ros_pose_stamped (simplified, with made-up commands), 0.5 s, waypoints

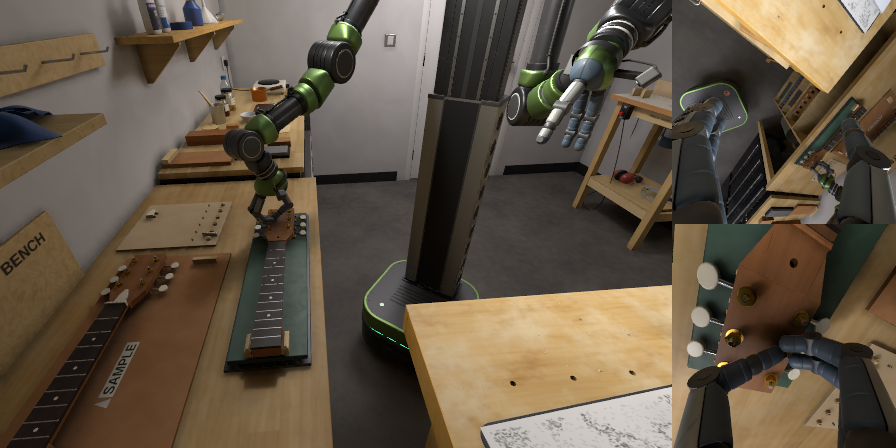R 620 -272 50, 13 -5 -99, 93 -34 14, 0, tips 0 -9 128, 12 4 128, -12 12 131. L 440 323 348, 27 -9 -96, 91 -31 29, 126, tips 0 75 145, 12 -74 147, -12 -74 147. Base. Camera 1137 334 557, -67 -49 -56, -58 81 -2
right_pose: {position: {x: 0.6196, y: -0.2723, z: 0.0499}, orientation: {x: 0.818, y: 0.571, z: 0.038, w: 0.057}}
right_gripper: {position: 0.0001}
right_thumb: {thumb_x: 0.0000, thumb_y: -0.0092, thumb_z: 0.1281}
right_index: {index_x: 0.0115, index_y: 0.0043, index_z: 0.1281}
right_middle: {middle_x: -0.0115, middle_y: 0.0116, middle_z: 0.1313}
left_pose: {position: {x: 0.4404, y: 0.3233, z: 0.3485}, orientation: {x: 0.804, y: 0.577, z: 0.084, w: 0.119}}
left_gripper: {position: 0.1261}
left_thumb: {thumb_x: 0.0000, thumb_y: 0.0752, thumb_z: 0.1454}
left_index: {index_x: 0.0115, index_y: -0.0741, index_z: 0.1465}
left_middle: {middle_x: -0.0115, middle_y: -0.0741, middle_z: 0.1465}
base: {forward: 0.0000, left: 0.0000, turn_left: 0.000}

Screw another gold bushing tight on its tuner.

right_pose: {position: {x: 0.6160, y: -0.2718, z: 0.0510}, orientation: {x: 0.552, y: 0.831, z: 0.059, w: 0.037}}
right_gripper: {position: 0.0108}
right_thumb: {thumb_x: 0.0000, thumb_y: -0.0143, thumb_z: 0.1292}
right_index: {index_x: 0.0115, index_y: 0.0128, index_z: 0.1300}
right_middle: {middle_x: -0.0115, middle_y: 0.0142, middle_z: 0.1304}
left_pose: {position: {x: 0.4404, y: 0.3235, z: 0.3484}, orientation: {x: 0.804, y: 0.577, z: 0.084, w: 0.119}}
base: {forward: 0.0000, left: -0.0001, turn_left: 0.000}
